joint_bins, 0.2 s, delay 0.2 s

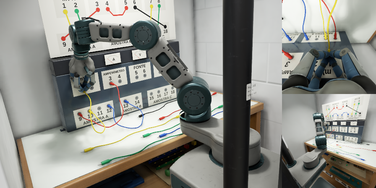R joints -1 -45 27 65 46 63 -42, 668 252 204, 44 -3 -90, 68 67 31, 0, tips 0 -11 157, 14 0 157, 0 8 155, -10 0 156. Torso joints 581. Base. Camera -341 549 441, 83 -49 -28, -53 -84 -10

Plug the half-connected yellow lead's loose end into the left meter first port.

133 118 125 137 127 114 135 0 128 128 128 128 128 128 128 128 128 128 128 128 128 128 128 128
